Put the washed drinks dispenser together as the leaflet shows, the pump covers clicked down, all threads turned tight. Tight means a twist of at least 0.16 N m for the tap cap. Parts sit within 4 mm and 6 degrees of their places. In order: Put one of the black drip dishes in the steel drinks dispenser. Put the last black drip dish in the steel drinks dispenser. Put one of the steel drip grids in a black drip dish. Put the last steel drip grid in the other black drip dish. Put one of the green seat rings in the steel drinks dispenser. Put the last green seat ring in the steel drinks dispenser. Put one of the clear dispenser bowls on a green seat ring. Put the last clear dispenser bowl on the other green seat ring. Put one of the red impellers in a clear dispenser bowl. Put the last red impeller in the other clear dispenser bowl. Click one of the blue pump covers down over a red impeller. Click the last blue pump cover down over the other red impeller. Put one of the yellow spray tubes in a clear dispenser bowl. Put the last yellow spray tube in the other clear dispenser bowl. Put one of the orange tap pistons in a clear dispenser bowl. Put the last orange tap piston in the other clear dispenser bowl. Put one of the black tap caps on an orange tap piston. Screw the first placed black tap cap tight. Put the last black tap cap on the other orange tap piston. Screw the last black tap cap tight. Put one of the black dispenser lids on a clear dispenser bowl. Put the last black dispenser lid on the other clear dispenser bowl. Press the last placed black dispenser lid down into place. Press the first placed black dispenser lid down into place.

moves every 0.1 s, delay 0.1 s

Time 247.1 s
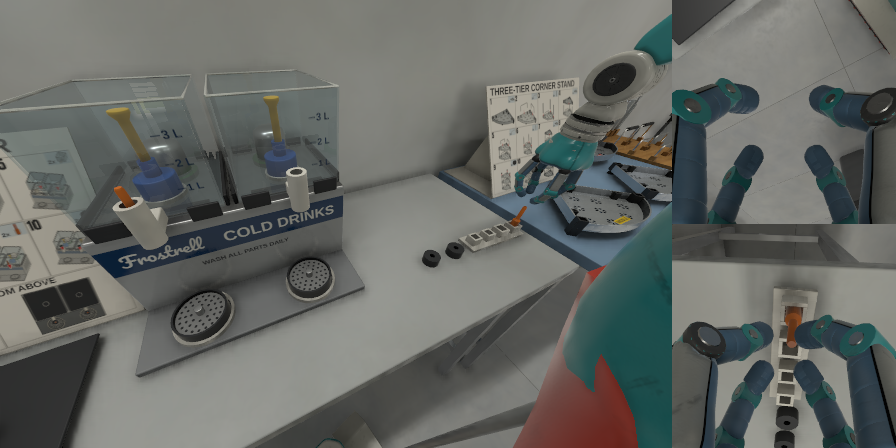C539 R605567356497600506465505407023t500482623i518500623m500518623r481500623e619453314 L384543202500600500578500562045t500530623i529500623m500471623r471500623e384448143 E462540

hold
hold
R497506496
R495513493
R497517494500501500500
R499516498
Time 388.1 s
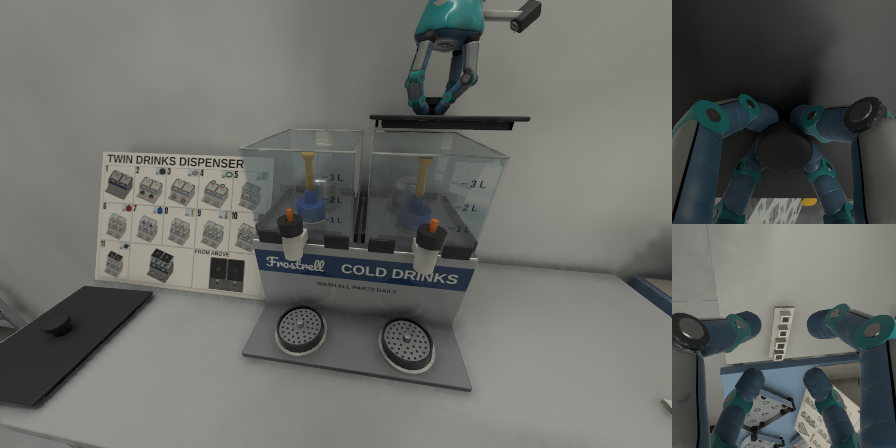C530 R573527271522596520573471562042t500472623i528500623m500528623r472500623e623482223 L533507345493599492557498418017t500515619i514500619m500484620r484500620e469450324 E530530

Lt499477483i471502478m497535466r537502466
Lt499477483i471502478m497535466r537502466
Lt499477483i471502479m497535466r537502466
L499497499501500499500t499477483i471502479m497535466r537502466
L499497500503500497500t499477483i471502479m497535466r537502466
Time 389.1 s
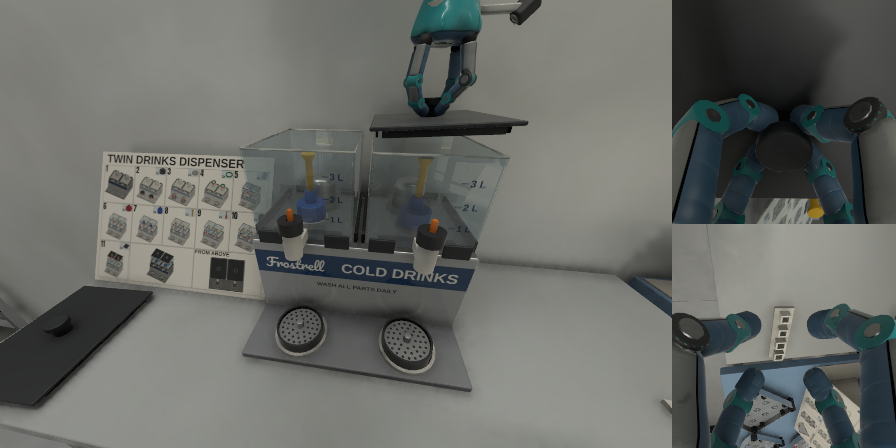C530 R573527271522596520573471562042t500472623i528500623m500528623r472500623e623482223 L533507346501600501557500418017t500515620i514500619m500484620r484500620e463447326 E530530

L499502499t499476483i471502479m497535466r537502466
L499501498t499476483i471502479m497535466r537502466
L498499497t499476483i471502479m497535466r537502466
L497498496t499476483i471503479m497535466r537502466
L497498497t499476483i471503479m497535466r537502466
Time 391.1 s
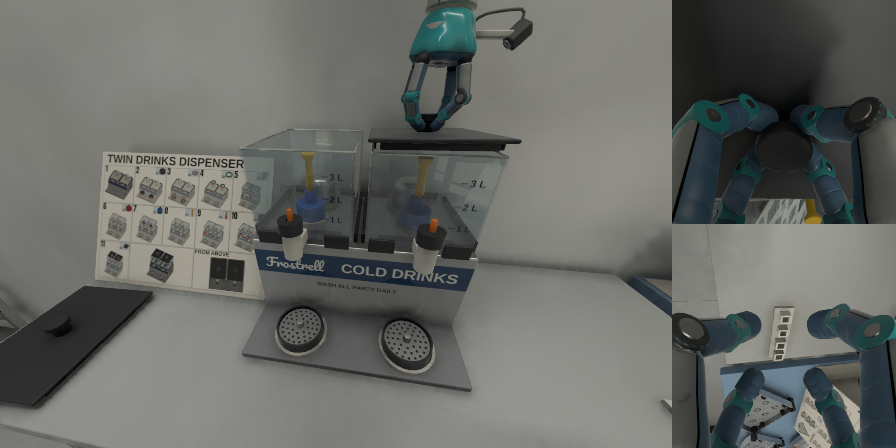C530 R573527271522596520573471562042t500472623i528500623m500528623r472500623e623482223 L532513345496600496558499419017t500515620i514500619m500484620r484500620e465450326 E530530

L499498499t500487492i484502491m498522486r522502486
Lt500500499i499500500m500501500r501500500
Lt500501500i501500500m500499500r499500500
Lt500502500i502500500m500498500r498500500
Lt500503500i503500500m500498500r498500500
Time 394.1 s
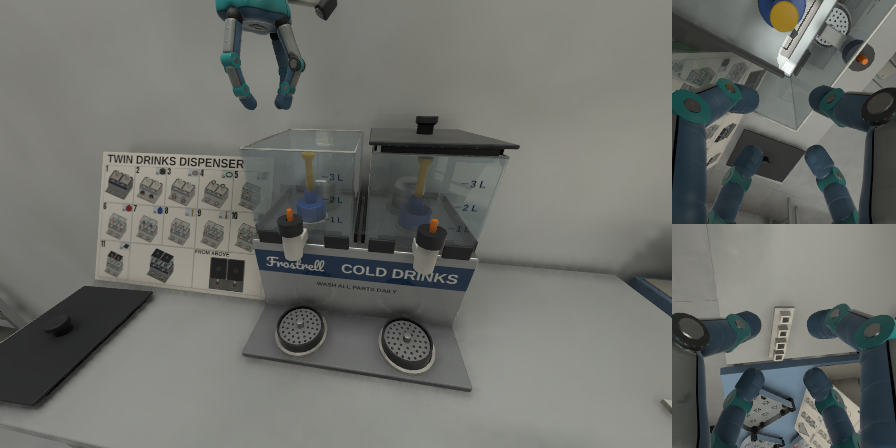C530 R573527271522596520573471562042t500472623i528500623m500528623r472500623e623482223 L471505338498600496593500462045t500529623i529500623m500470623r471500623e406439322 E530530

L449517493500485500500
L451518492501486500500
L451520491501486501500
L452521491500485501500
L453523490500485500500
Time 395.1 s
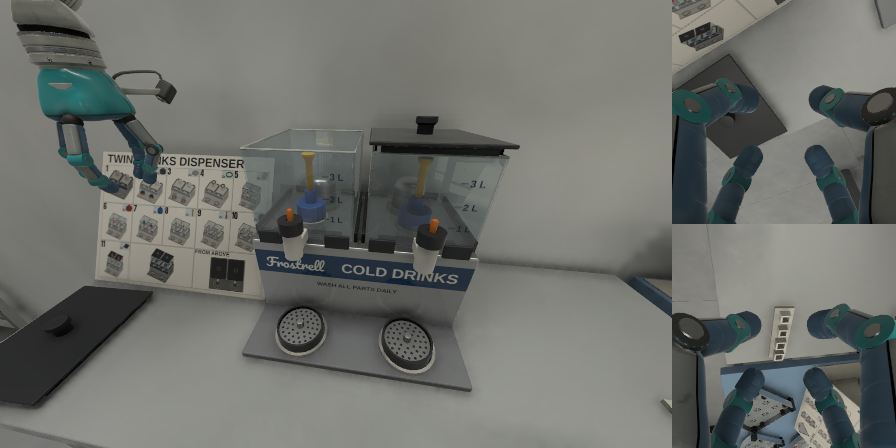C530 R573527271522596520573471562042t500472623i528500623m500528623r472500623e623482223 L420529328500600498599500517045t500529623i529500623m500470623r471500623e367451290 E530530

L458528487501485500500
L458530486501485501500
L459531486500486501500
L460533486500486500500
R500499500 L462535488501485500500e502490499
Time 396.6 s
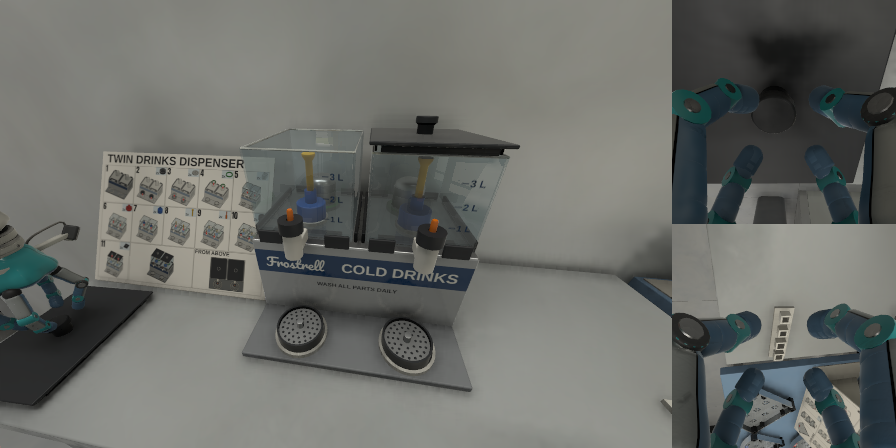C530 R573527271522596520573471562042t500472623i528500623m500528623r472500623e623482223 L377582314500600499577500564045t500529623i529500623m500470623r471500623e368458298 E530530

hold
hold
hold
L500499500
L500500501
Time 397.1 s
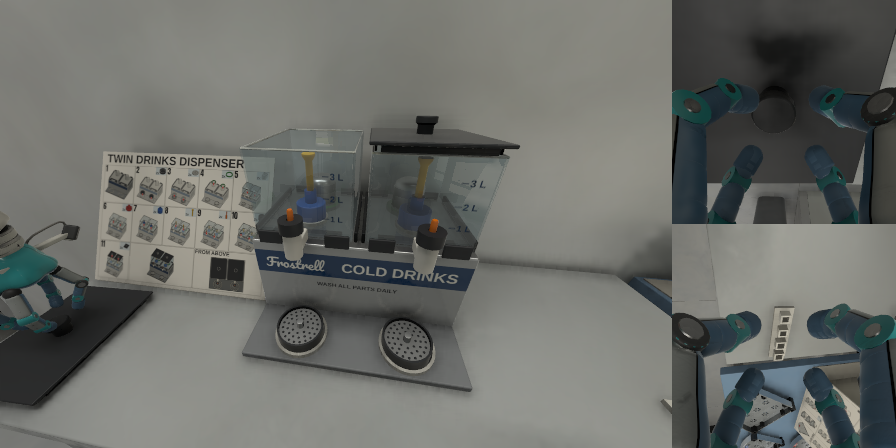C530 R573527271522596520573471562042t500472623i528500623m500528623r472500623e623482223 L377582314500600499577500564045t500529623i529500623m500470623r471500623e368458297 E530530

hold
hold
hold
L495504501501500500500
L492511504
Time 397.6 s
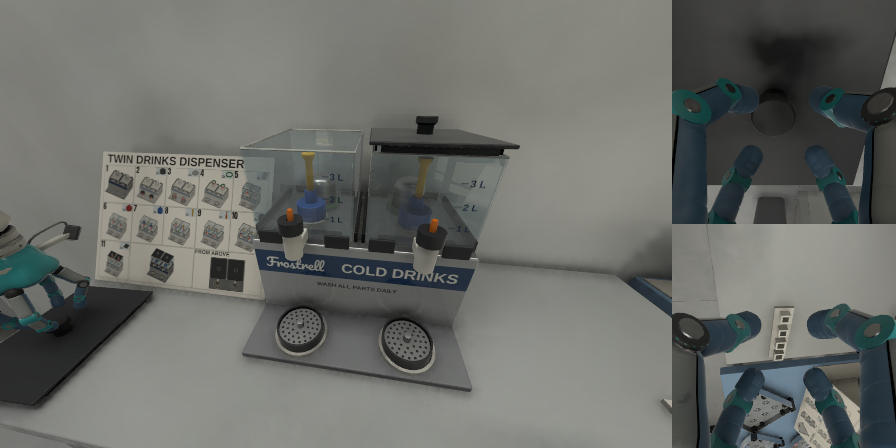C530 R573527271522596520573471562042t500472623i528500623m500528623r472500623e623482223 L377582314500600500577500564045t500529623i529500623m500470623r471500623e369458298 E530530

L494516503e503515510
L498516501e502517508
L499510499
hold
hold
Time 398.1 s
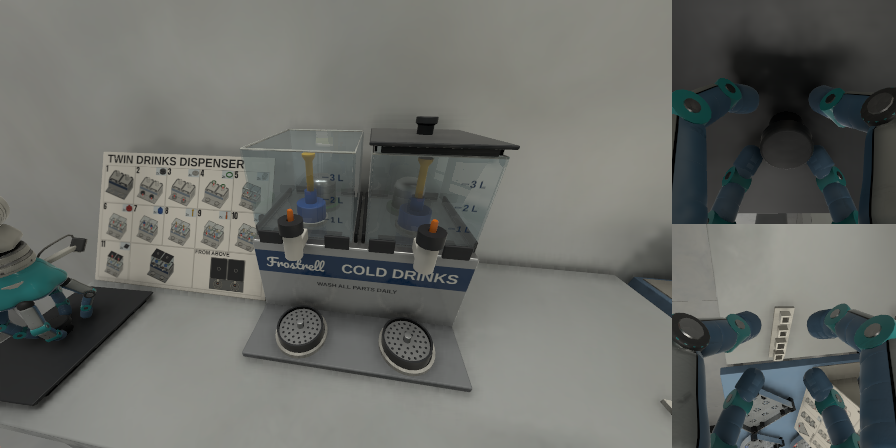C530 R573527271522596520573471562042t500472623i528500623m500528623r472500623e623482223 L375589315500600500577500564045t500529623i529500623m500470623r471500623e370465302 E530530

Lt500496500i496500500m500504500r504500500
Lt500488500i489500500m500512500r512500500
Li488500500m500512500r512500500
Lt500489500i488500500m500512500r501500500
Lt500495497i491500496m500511495r510500495
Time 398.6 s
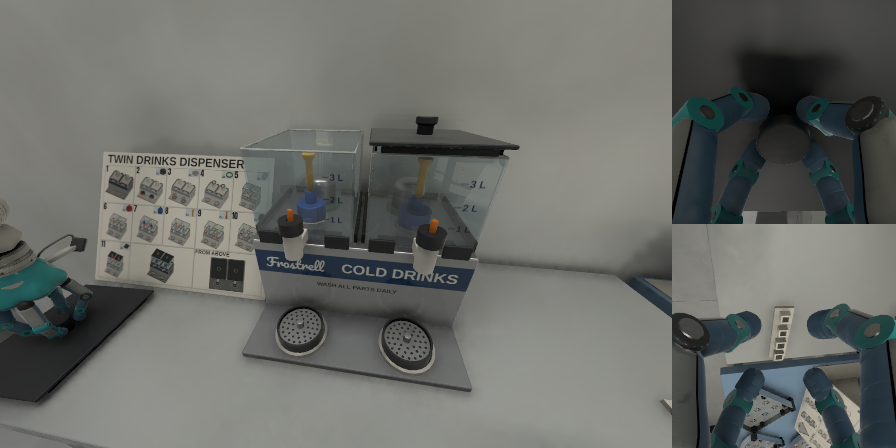C530 R573527271522596520573471562042t500472623i528500623m500528623r472500623e623482223 L375589315500600500577500564026t500519624i519500624m500479624r478500624e370465302 E530530

Lt500486490i479500485m500524484r525500484
Lt500480484i471500477m500532475r534500476
Lt500482488i476500483m500527481r528500482
Lt500484490i477500485m500526482r526500483
hold
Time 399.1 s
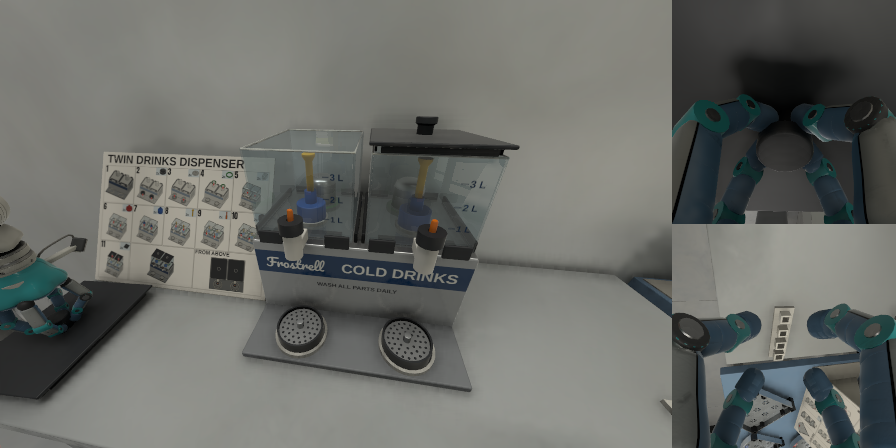C530 R573527271522596520573471562042t500472623i528500623m500528623r472500623e623482223 L375589315500600500577500564017t500515620i514500619m500484621r483500620e370465302 E530530

hold
L500488499
L501477500
L503463501
L506454502t500482488i476501483m499527480r528501481
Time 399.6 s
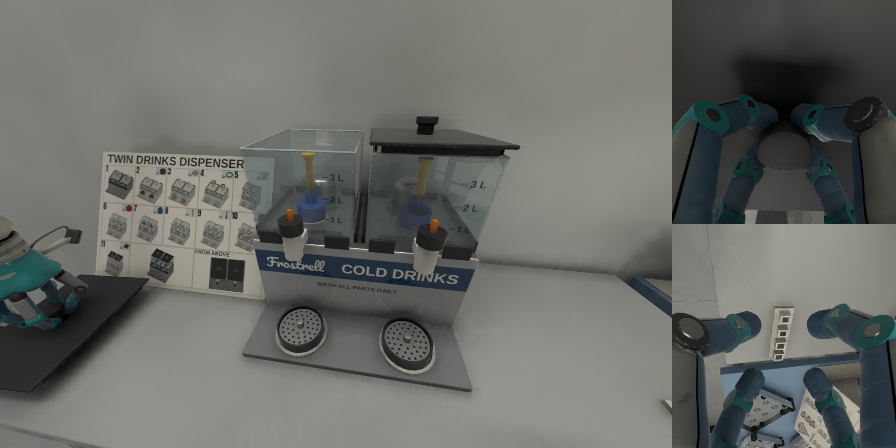C530 R573527271522596520573471562042t500472623i528500623m500528623r472500623e623482223 L376583316500600500577500564018t500515620i514500620m500484621r483500620e369461299 E530530

L512450504501501499500t500479486i472501479m499531476r532501477
L517450506t500477483i469501474m499534471r535501472
L522452509t500476482i468501472m499535469r536501470
L526454511500500499500i468501473m499535469
L531457512i468501473r535501470
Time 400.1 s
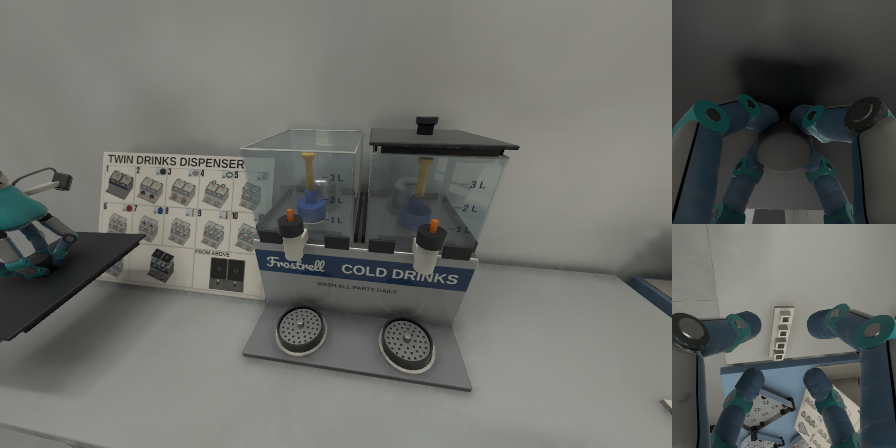C530 R573527271522596520573471562042t500472623i528500623m500528623r472500623e623482223 L384558319501600501577498563017t500515619i514500619m500484621r484500620e365446283 E530530

L533460513501501499500e498497489
L535463514e498502496
L537464516
L538466516500500499500
L540466516
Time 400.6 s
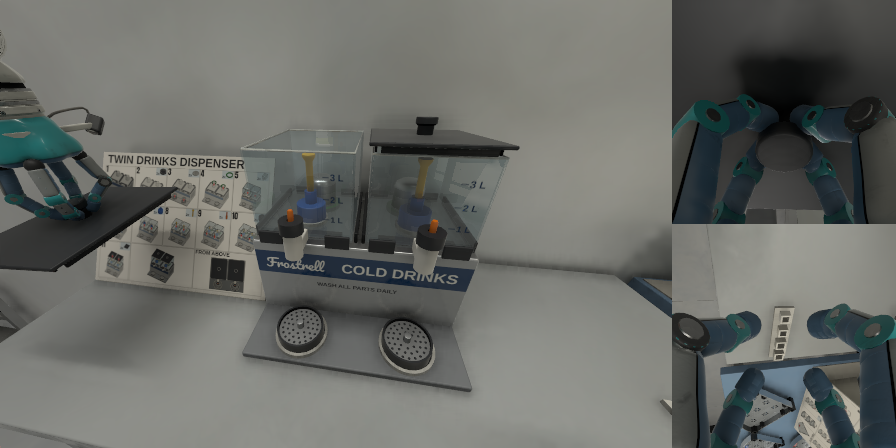C530 R573527271522596520573471562042t500472623i528500623m500528623r472500623e623482223 L403538327502600502578497563017t500515619i514500619m500484621r484500620e365444278 E530530

L540467515501501499500
L539467515501501499500i468501473m499535468r536501470
L539467514
L539467514501500499500
L540468514
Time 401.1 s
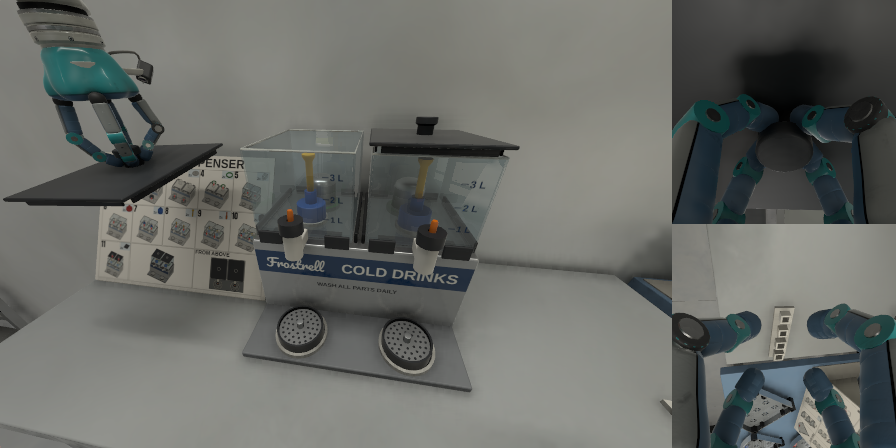C530 R573527271522596520573471562042t500472623i528500623m500528623r472500623e623482223 L425521336503600503579495562017t500515619i514500619m500484620r484500620e368447289 E530530

L541469513501500499500i468501473m499535468r536501470
L544472512500501499500i468501473m499535468r536501470
L546476512500501499500i468501473m499535468r536501470
L548481512501500499500i468501473m499535468r536501470
L549486512501500499500i468501474m499535468r536501470
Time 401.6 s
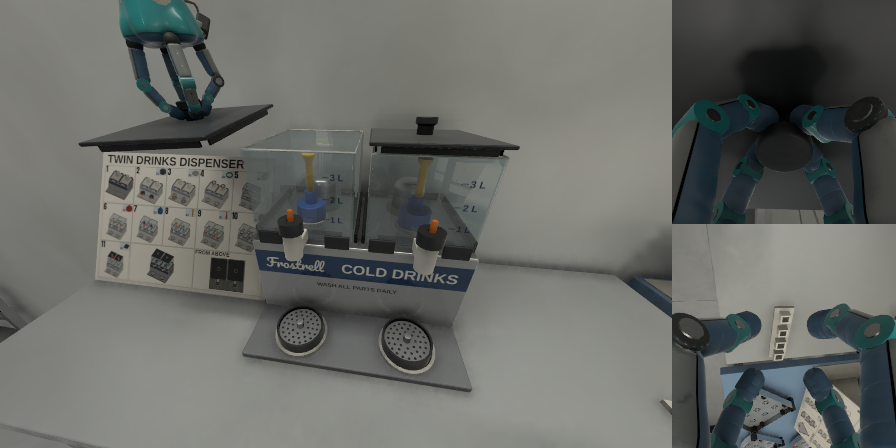C530 R573527271522596520573471562042t500472623i528500623m500528623r472500623e623482223 L451506344505600504579493561017t500515619i514500619m500484620r484500620e382452312 E530530

L550489511501501499500i468501474m499535468r536501470e540503533
L551491511i468501474m499535468r536501470e544501530
L550493511i468501474m499535468r536501470
L549495510i468501474m498535468r536501470
L541496508i468501474m498535468r536501470
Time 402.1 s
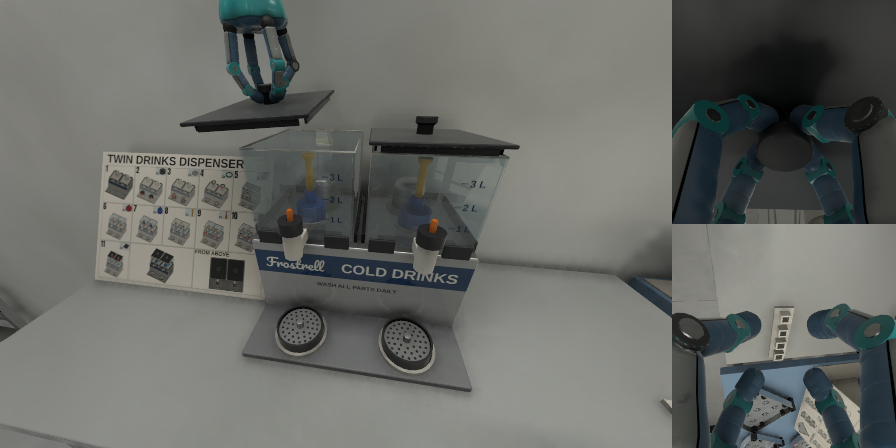C530 R573527271522596520573471562042t500472623i528500623m500528623r472500623e623482223 L475503350505600505579493560017t500515619i514500619m500484620r484500620e401453325 E530530

L531498506501500499500i468501474m498535468r536501470
L517504503i468502474m498535468r536501470
L506509500i468502474m498535468r536501470
L500507499i468502474m498535468r536501470
Li468502474m498535468r536502470
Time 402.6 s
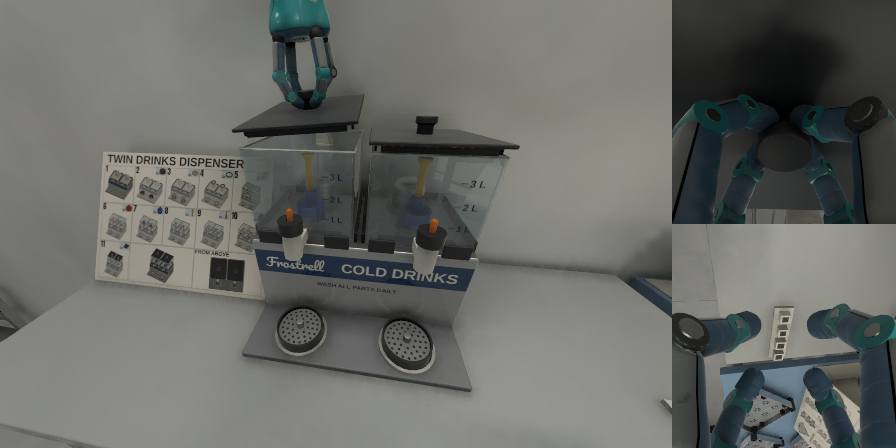C530 R573527271522596520573471562042t500472623i528500623m500528623r472500623e623482223 L487505353506600506579492560017t500515619i514500619m500484620r484500620e414455331 E530530

Li468502474m498535468r536502470
Li469502474m498535468r536502470
Li469502474m498535468r536502470
Li469502474m498535468r536502470
Li469502475m498535468r536502470
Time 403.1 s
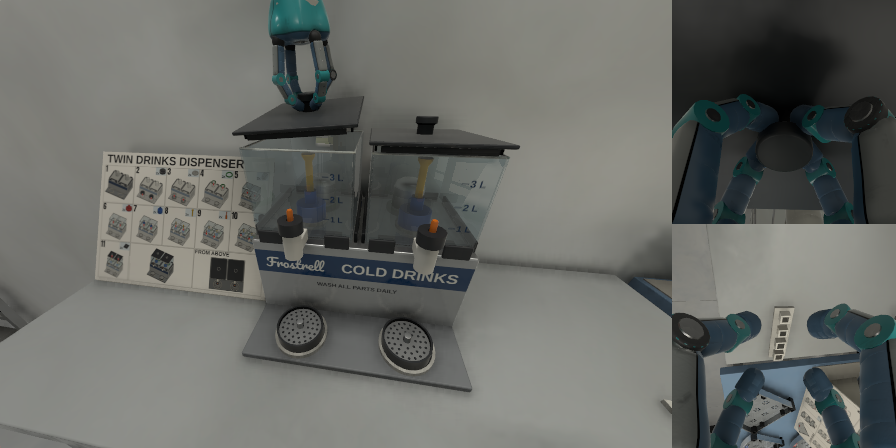C530 R573527271522596520573471562042t500472623i528500623m500528623r472500623e623482223 L487506353506600506579492560017t500515619i514500619m500484620r484500620e414455331 E530530

L499498498i469502475m498535468r536502470
Li469502475m498535468r536502470
Li469502475m498535468r536502470
Li469502475m498535468r536502470
L500498499i469502475m498535468r536502470
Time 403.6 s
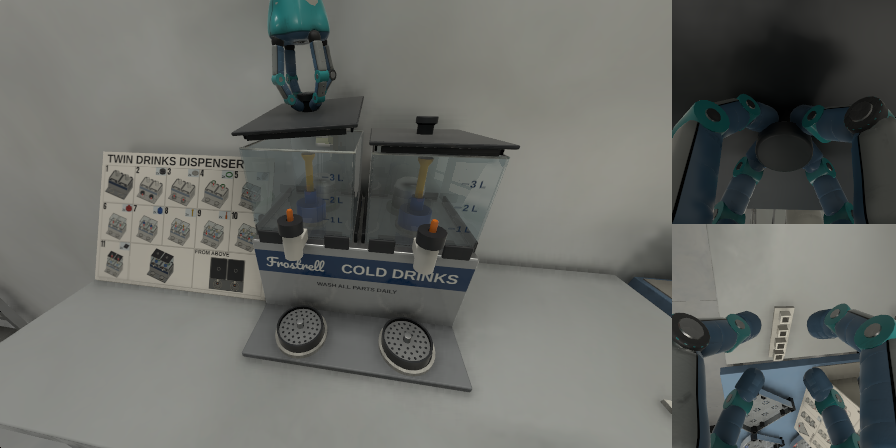C530 R573527271522596520573471562042t500472623i528500623m500528623r472500623e623482223 L487506352506600506579492560017t500515619i514500619m500484620r484500620e414455331 E530530

L501499499499501499500i469502475m498535468r536502470
L502500500497502498500i469502475m498535468r536502470
L503501501496502498500t499476482i469502475m498535468r536502470
L502502501497501498500i469502475m498535468r536502470
L501503500498501499500i469502475m498535468r536502470
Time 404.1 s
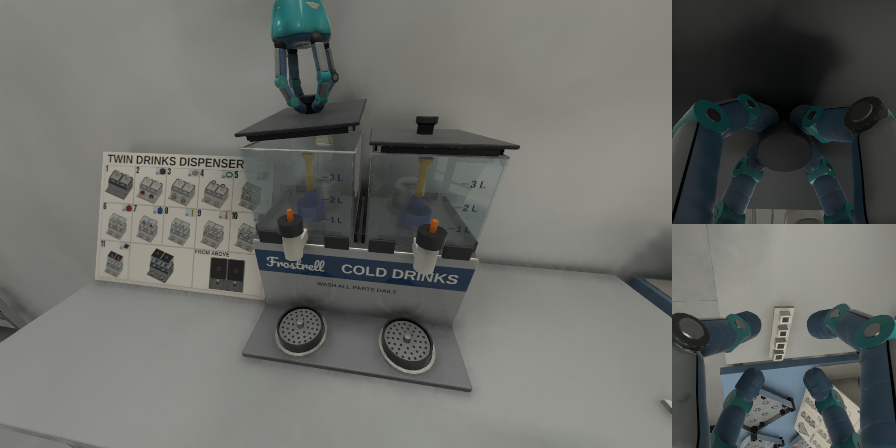C530 R573527271522596520573471562042t500472623i528500623m500528623r472500623e623482223 L488507353509600501580492559017t500515619i514500619m500484620r484500620e414457331 E530530

L500503499i469502475m498535468r536502470
L499502498i469502475m498535468r536502470
Li469502475m498535467r536502469
L498499498i469502475m498535467r536502469
L497499497i469502475m498535467r536502469
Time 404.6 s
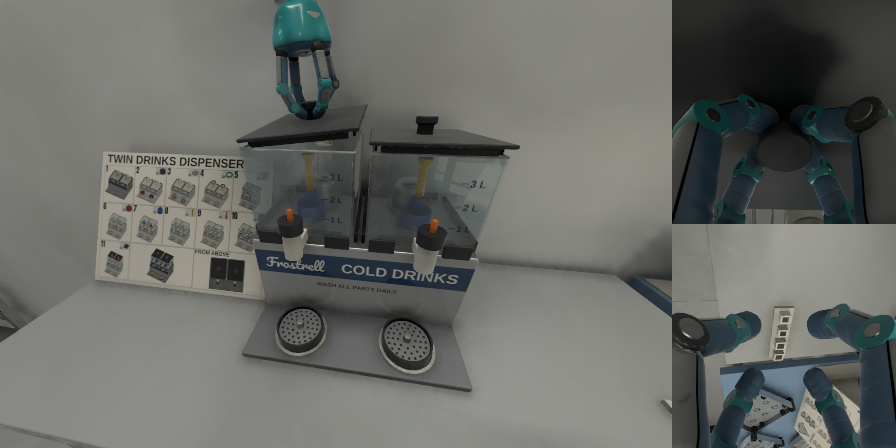C530 R573527271522596520573471562042t500472623i528500623m500528623r472500623e623482223 L488509353509600500581493559017t500515619i514500619m500484620r484500620e414458331 E530530

L497499496i469502475m498535467r536502469
L497498497i469502475m498535467r536502469
L498499498499500501500i469502475m498535468r536502469
L499501499498500502500i469502475m498535468r536502469
L501502499498500502500t499476481i469502475m498535468r536502469
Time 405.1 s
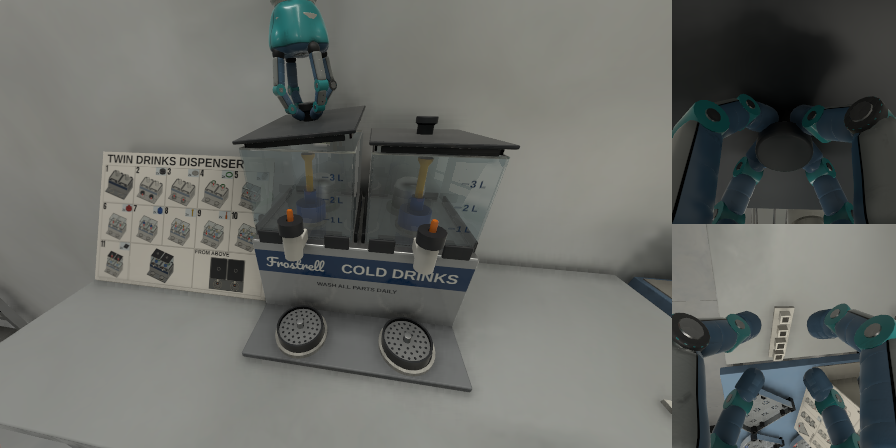C530 R573527271522596520573471562042t500472623i528500623m500528623r472500623e623482223 L487509352508600499581494558017t500515619i514500619m500484620r484500620e413458331 E530530

L501502499498500502500i469502475m498535468r536502469
L501502500498500502500i469502476m498535468r536502469
L500502500i469502476m498535468r536502469
L500502500499500501500t499476482i469502476m498535468r536502469
L500502500499500502500t499476482i469502476m498535468r536502469
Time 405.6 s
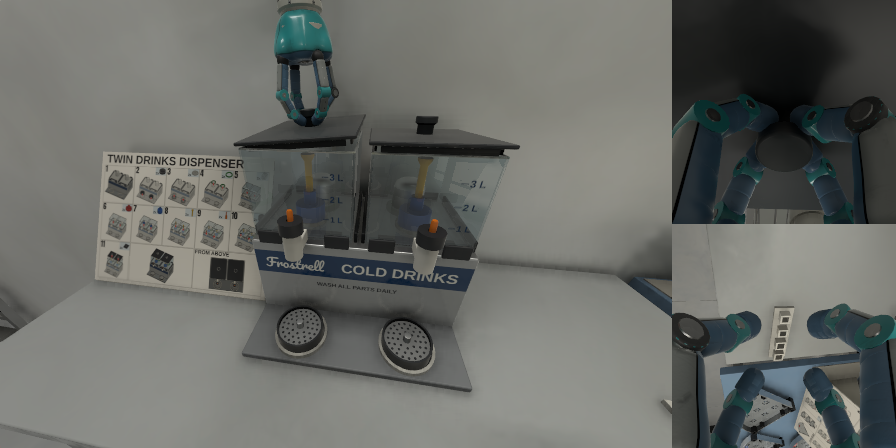C530 R573527271522596520573471562042t500472623i528500623m500528623r472500623e623482223 L487511352505600496581498559017t500515619i514500619m500484620r484500620e416459332 E530530

L501502499499500502500t499476482i469503476m498535468r536502469
L501500499i469503476m498535468r536502469
Li469503476m498535468r536502469
Li469503476m498535468r536502469
Li469503476m497535468r536502469
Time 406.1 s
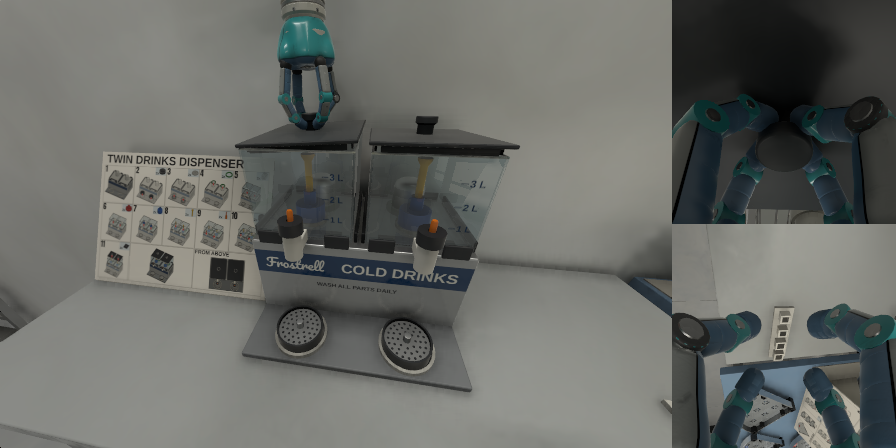C530 R573527271522596520573471562042t500472623i528500623m500528623r472500623e623482223 L488513353503600495581501559017t500515619i514500619m500484620r484500620e418459333 E530530

Lt500485491i481502489m498523485r523502486
Lt500499499i498500499m500503499r503500499
Lt500501500i501500500m500499500r499500500
Lt500502500i502500500m500498500r498500500
Lt500503500i503500500m500497500r497500500
Lt500507501i508500501m500493501r494500501
Lt500511502i511500502m500490501r491500501
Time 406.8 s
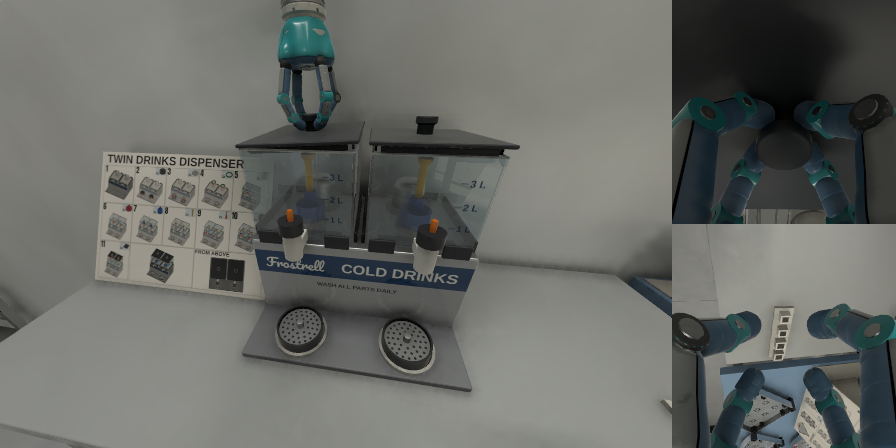C530 R573527271522596520573471562042t500472623i528500623m500528623r472500623e623482223 L488513352503600495581501559024t500518620i517500620m500481621r480500621e418459333 E530530

Lt500508502i511500502m500490501r491500501
L499498499t500505502i507500502m500494501r494500502
Li503500501m500498501r497500501
Lt500501501
hold
hold
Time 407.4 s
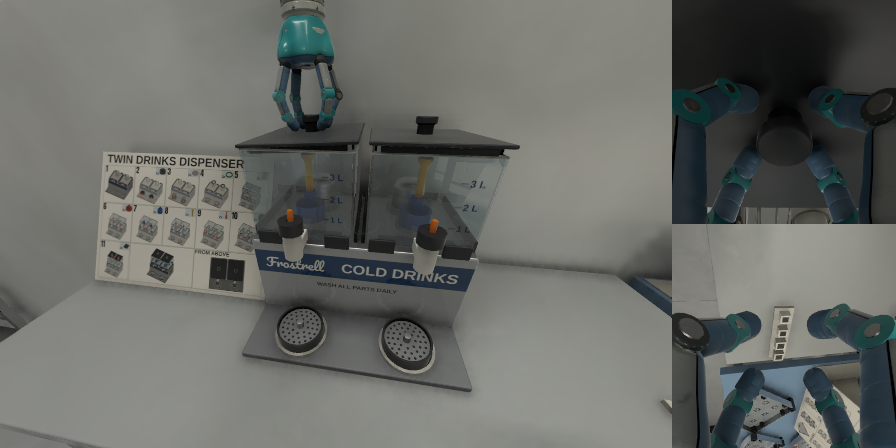C530 R573527271522596520573471562042t500472623i528500623m500528623r472500623e623482223 L488512352503600495581501559045t500529623i529500623m500471623r470500623e417459333 E530530

hold
Lt500492500i493500500m500508500r507500500
Lt500488500i489500500m500512500r511500500
Lt500487500i489500500m500513500r512500500
Lt500494500i489500500m500506500r511500500
Lt500497500i495500500m500506500r505500500
Lt500498499m500503499r501500499
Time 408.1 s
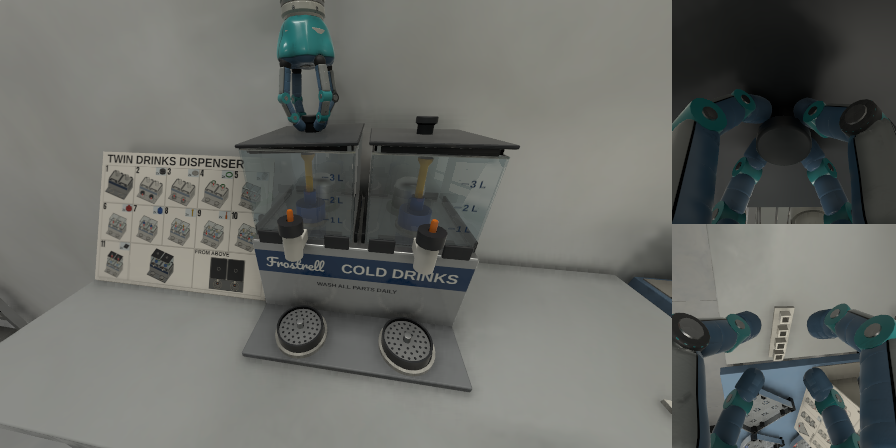C530 R573527271522596520573471562042t500472623i528500623m500528623r472500623e623482223 L488513352503600495581501559023t500518624i518500623m500481624r481500624e417459333 E530530

Lt500486493i484500491m500520490r518500490
Lt500475484i470500478m500533476r532500477
Lt500472480i465500471m500538469r537500471
Lm500537469
Lt500471478i464500468m500539465r537500468
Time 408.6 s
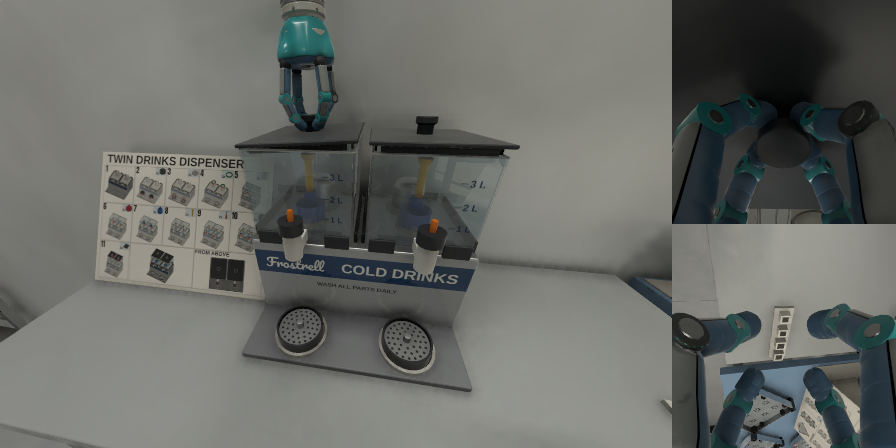C530 R573527271522596520573471562042t500472623i528500623m500528623r472500623e623482223 L488513352503600495581501559017t500515622i515500622m500484623r484500622e417459333 E530530

Li463500467m500540463r538500467
Lt500470477i462500466m500541462r539500465
hold
L498498499
L498499500500500501500
L499500499500500502500
L500501499501500503500
L501501499502499504500
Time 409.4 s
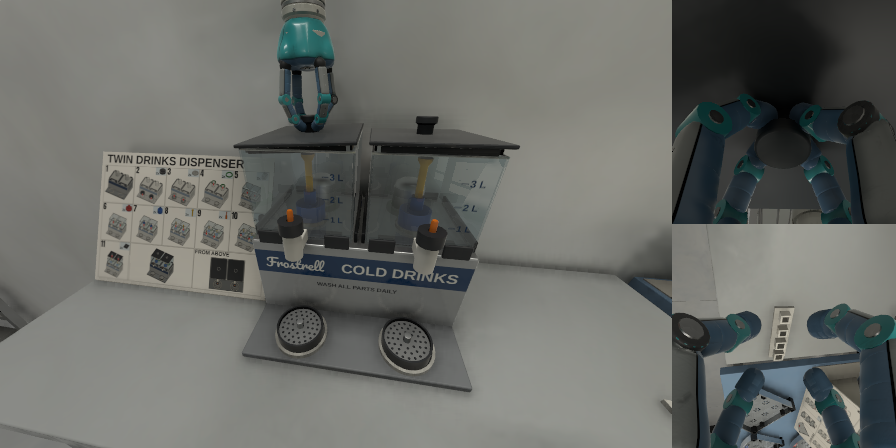C530 R573527271522596520573471562042t500472623i528500623m500528623r472500623e623482223 L487513352501600495581502559017t500514622i515500621m500484623r485500622e418459333 E530530

L501501499
hold
L499499499500500500500
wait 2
L500498499t500482489i476500484m500527482r525500484
Lt500498499i497500499m500503499r503500499
Lt500501500i501500500m500499500r499500500
L499498499t500502500i502500500m500498500r498500500
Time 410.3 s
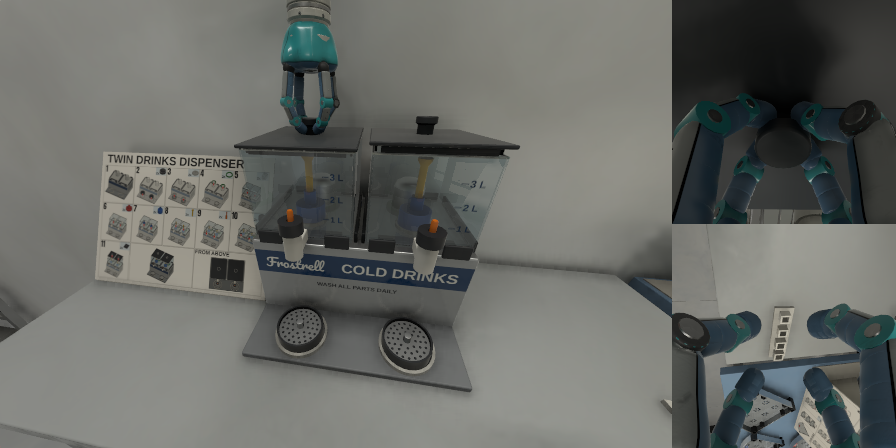C530 R573527271522596520573471562042t500472623i528500623m500528623r472500623e623482223 L488514353497600496580504559022t500517623i517500622m500482623r482500622e420459333 E530530

Lt500503500i503500500m500497500r497500500
Lt500507500i507500500m500493500r494500500
L500498499t500512500i512500501m500488500r487500500
Li510500501m500491500r490500501
Lr494500501
hold
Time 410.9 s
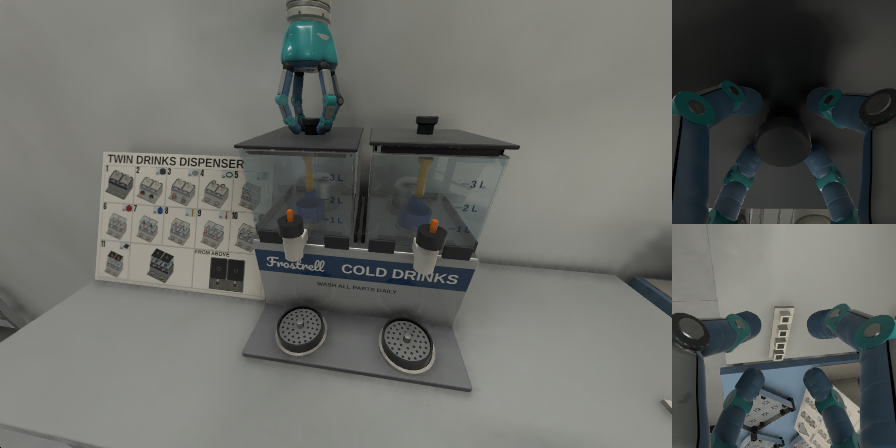C530 R573527271522596520573471562042t500472623i528500623m500528623r472500623e623482223 L488514352498600496580504559044t500529623i528500623m500472623r471500623e420459333 E530530

hold
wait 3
L499489499
L499480499
L501472499
L504472498
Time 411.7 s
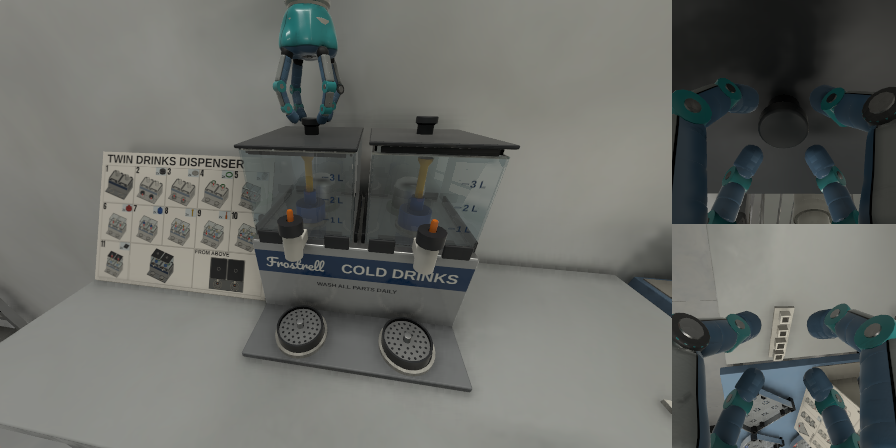C530 R573527271522596520573471562042t500472623i528500623m500528623r472500623e623482223 L488509353498600496580504559046t500530623i529500623m500471623r470500623e420458333 E530530

L515478496
L527487495
L538493493e535495502
L544496492499500500500
L546496491499500499500
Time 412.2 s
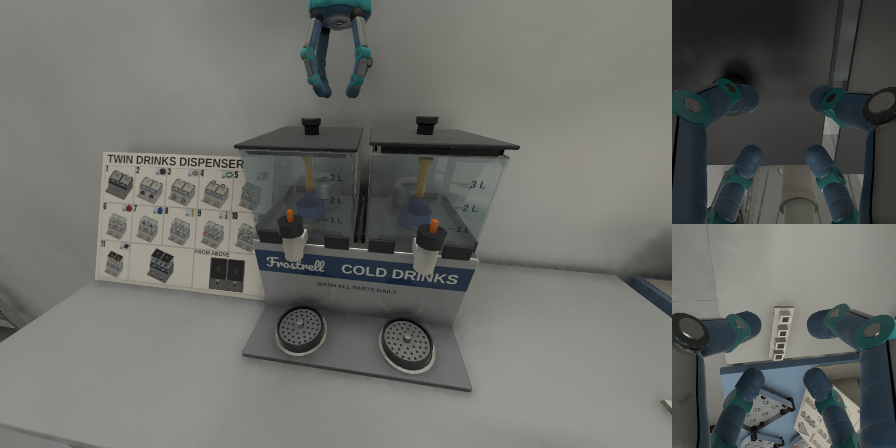C530 R573527271522596520573471562042t500472623i528500623m500528623r472500623e623482223 L501501350498600496580504559046t500530623i529500623m500471623r470500623e431454333 E530530

L546497491
L545496491
L544497491500500499500
L537499492
L528502494
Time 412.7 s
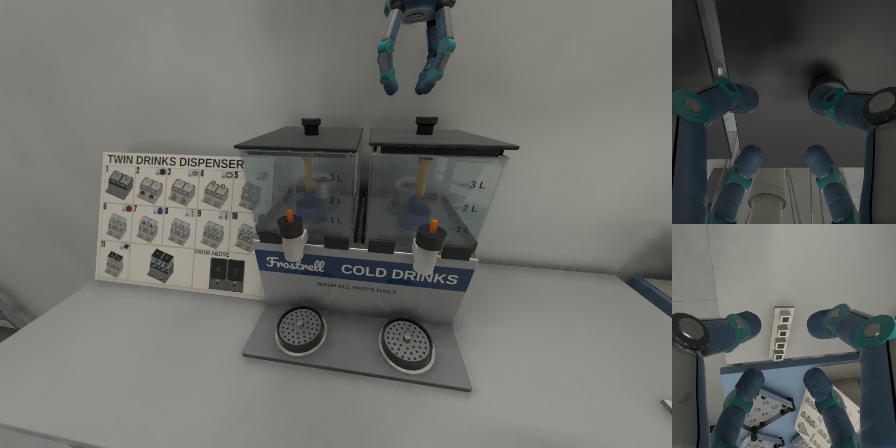C530 R573527271522596520573471562042t500472623i528500623m500528623r472500623e623482223 L525500346499600495580504559046t500530623i529500623m500471623r470500623e455454331 E530530

L515508497
L505512498
L500509499
hold
hold
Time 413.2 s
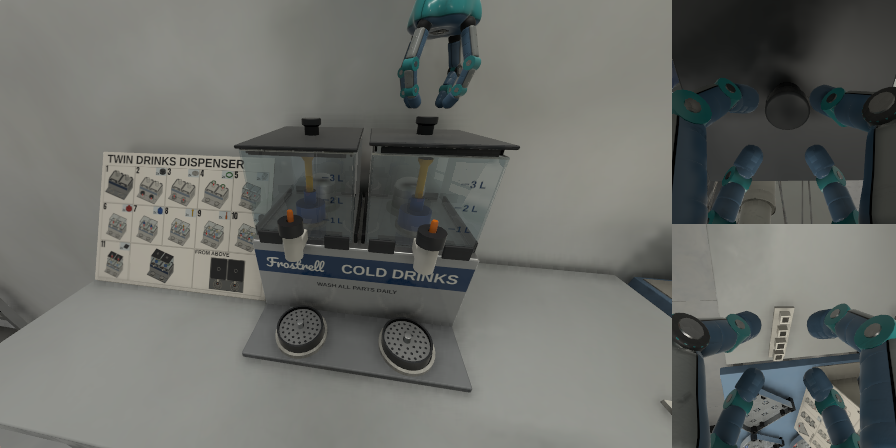C530 R573527271522596520573471562042t500472623i528500623m500528623r472500623e623482223 L531504345499600495580504559046t500530623i529500623m500471623r470500623e463456329 E530530

hold
L499504499
L499510499
L500513500
L500513500500500499500
L499513499
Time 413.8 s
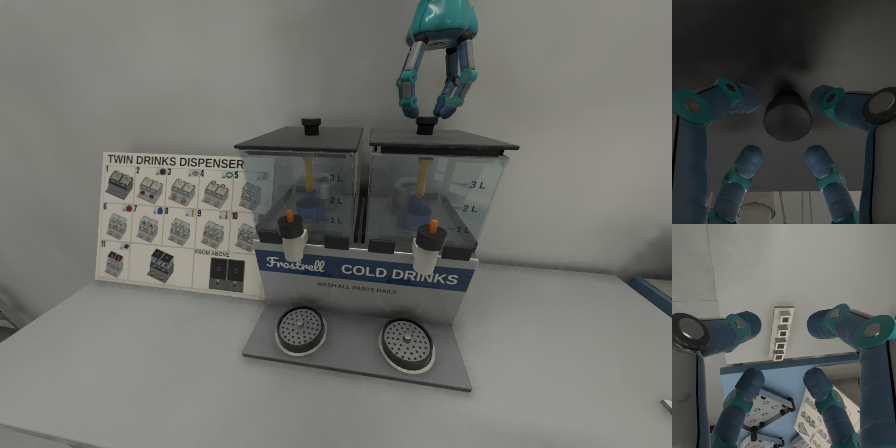C530 R573527271522596520573471562042t500472623i528500623m500528623r472500623e623482223 L531508345499600495580504559046t500530623i529500623m500471623r470500623e462458329 E530530

L499510499
L500505499
hold
hold
Lt500497500i496500500m500504500r505500500
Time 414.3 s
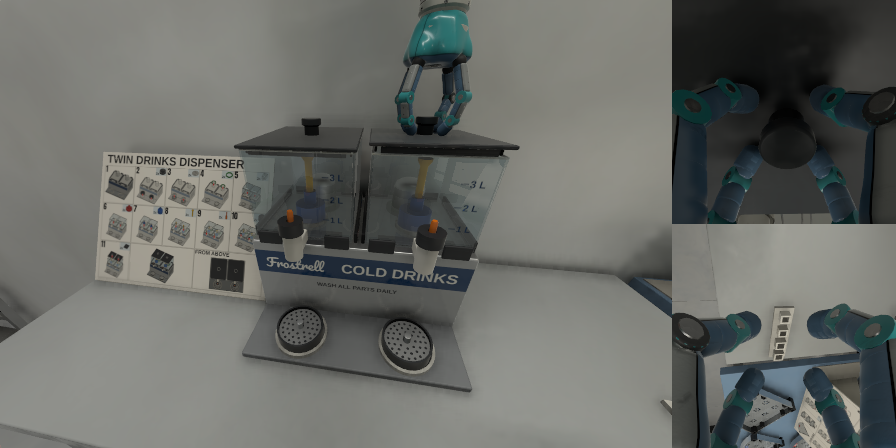C530 R573527271522596520573471562042t500472623i528500623m500528623r472500623e623482223 L531513345500600495580503559046t500530623i529500623m500471623r470500623e462461330 E530530

Lt500489500i488500500m500512500r513500500
Lt500489500i488500500m500512500r513500500
Lt500489501i488500500m500512500r512500500
Lt500496500i494500499m500506499r507500499
Lt500499499i498500499m500502499r503500498
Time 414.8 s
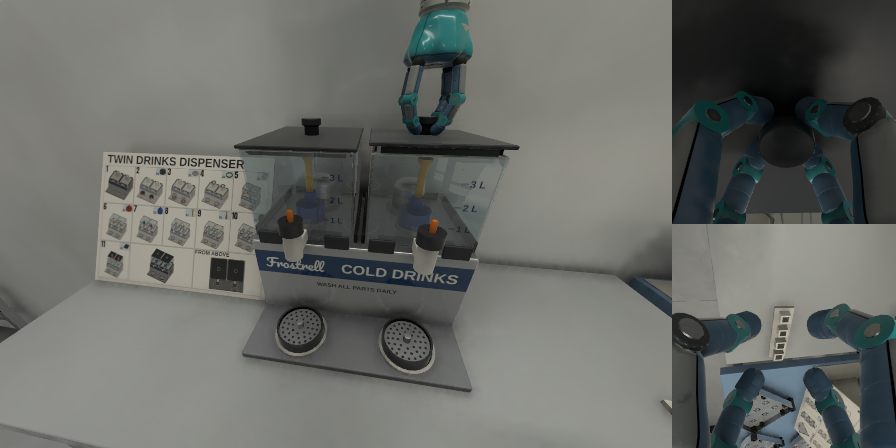C530 R573527271522596520573471562042t500472623i528500623m500528623r472500623e623482223 L532513345500600495580503559022t500519624i517500624m500483624r482500624e462461330 E530530

Lt500487492i482500489m500518489r521500487
Lt500478486i470500479m500530479r532500477
Lt500477485i469500477m500531477r534500475
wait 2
L499498500
L499498501
